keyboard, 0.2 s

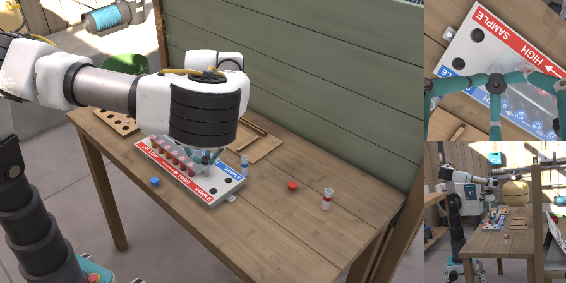R -43 725 799, 0 100 0, -75 0 66, 20, tips 0 -16 198, 15 9 199, -14 8 199. Base. Camera 814, -2 64 77, 100 4 0

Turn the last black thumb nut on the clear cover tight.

> a1 e23 x13 thumb 0 -15 5 index 20 11 8 middle -20 11 8
